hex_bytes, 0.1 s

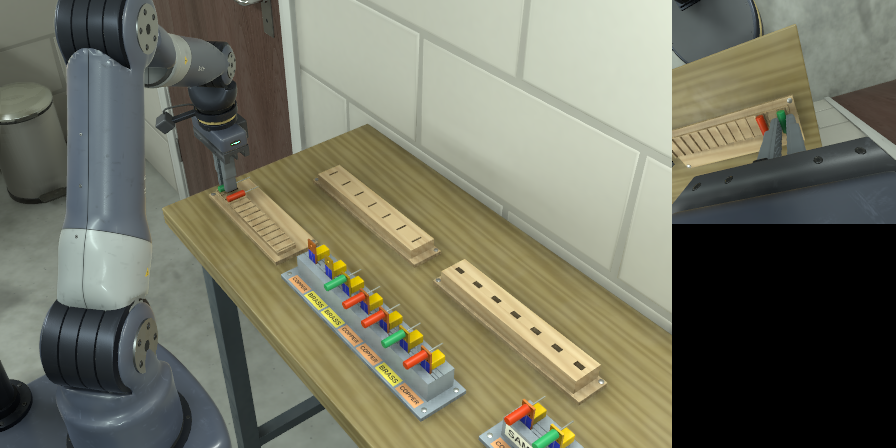R -223 791 1118, 0 100 0, -57 0 82, 10. Base. Camera 827, -3 62 78, 100 4 0

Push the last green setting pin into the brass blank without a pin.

81D7CB7C8800800800FFF800800800
